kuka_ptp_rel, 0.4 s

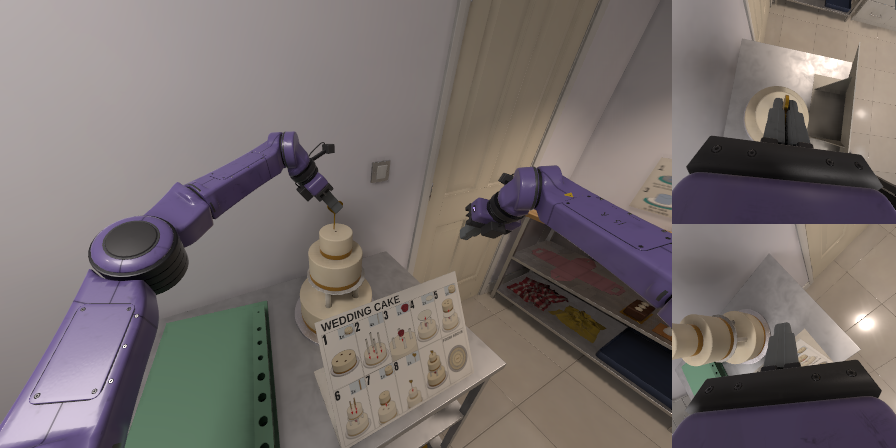R joints 114 19 71 48 95 74 -2, 744 -132 386, 50 29 -82, 19 -96 -22, 0. L joints 119 29 66 46 111 83 -59, 715 216 425, 40 -45 -80, -74 -68 1, 7. Torso joints 760. Base. Camera 136 28 721, 82 27 -50, 31 -95 0

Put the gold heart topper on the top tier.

R: PTP_REL {A1 0.05, A2 -0.05, A3 -0.02, A4 0.07, A5 -0.04, A6 0.00, A7 0.11}
L: PTP_REL {A1 -0.50, A2 2.88, A3 0.96, A4 4.83, A5 0.48, A6 -4.55, A7 2.62}
L: GRIP(0.0)
